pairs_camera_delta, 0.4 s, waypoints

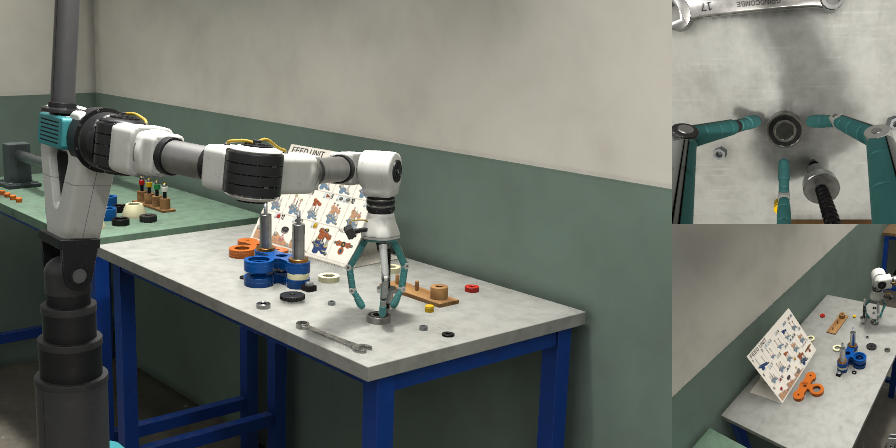R 92 173 2151, -1 98 20, -12 -20 97, 64, tips 0 -39 199, 33 19 199, -33 19 199. Base. Camera 644, 1 -98 -21

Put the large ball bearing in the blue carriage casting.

position x=+0 y=+17 z=+3 rotation rx=+0.2 ry=-0.7 rz=+0.1 grip=-1 thumb thumb_x=+0 thumb_y=+1 thumb_z=+0 index index_x=+0 index_y=+0 index_z=+0 middle middle_x=+0 middle_y=+0 middle_z=+0 | base forward=+0 left=+0 turn_left=+0.0
